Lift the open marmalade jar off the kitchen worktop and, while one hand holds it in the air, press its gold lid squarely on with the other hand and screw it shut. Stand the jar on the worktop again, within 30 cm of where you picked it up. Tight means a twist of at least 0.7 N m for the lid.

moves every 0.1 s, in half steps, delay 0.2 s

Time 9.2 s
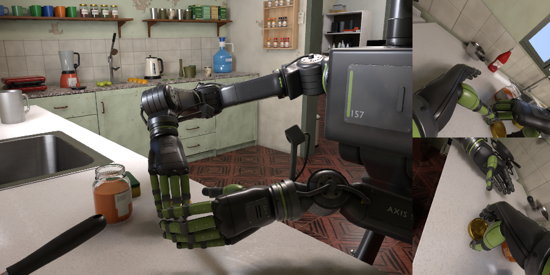C515 R484580419500600500522500402060t515508625i521583625m504583625r488584622l473585610e500543511 L492565388418519554555500583096t515512623i521394624m504394625r487393622l472396602e617577366

R502498499t500504500i500496500m500498500r500494500l500495499
Rt501518498i500489499m500494499
Rt502531494i499483498m500491498
Rt502527495i499485498m500492498
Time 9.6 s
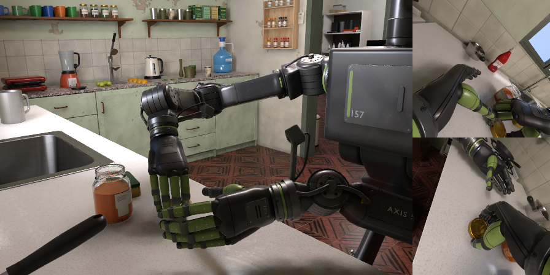C515 R484580419500600500522500402056t515511625i521581625m504582625r488578622l473580609e500543511 L492565388418519554555500583096t515512623i521394624m504394625r487393622l472396602e617577366

Rt501522497m500491499r500496500l500497500
Rt500514498i500488499m501493499
Rt500510499i500491499m501494499
Rt500507500i500492500m501495500
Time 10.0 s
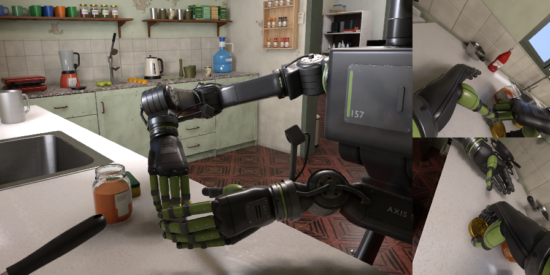C515 R484580419500600500522500402054t515512625i521581625m503581625r488574622l473576609e500543511 L492565388418519554555500583096t515512623i521394624m504394625r487393622l472396602e617577366

Rt500506500i499494500m500496500
Rt500505500i499495500
Rt500504500i499497500m500498500
hold
Rt500504500
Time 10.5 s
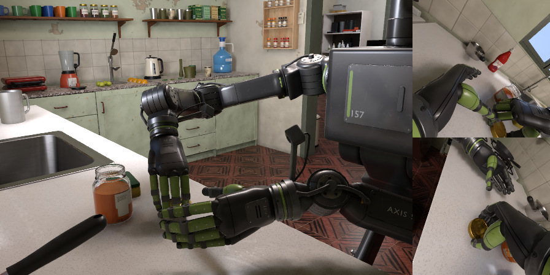C515 R484580419500600500522500402056t515509625i521580626m504580626r488573622l473576609e500543511 L492565388418519554556500583096t515512623i521394624m504394625r487393622l472396602e617577366

Rt501506500
Rt501507499i500496499
R502496501t501508499m501497499
R502488501t500507500
R501474502500498500500t500505500
R502458509t500504500i500497500m500498500
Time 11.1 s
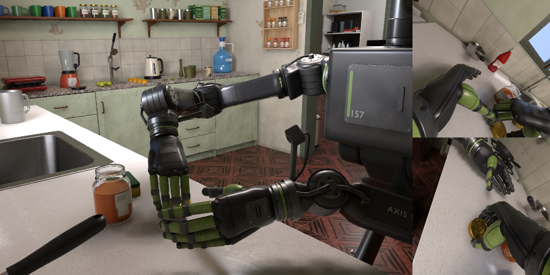C515 R484579419500600500522500402056t515510624i521580625m504580625r488573622l473576609e500543511 L492565388418519554555500583096t515512623i521394624m504394625r487393622l472396602e617577366

R502448517500498500500t500504500
R502436525500498500500
R501424535500498500500e496464522 L499498504
R500412548500498500500 L482502514
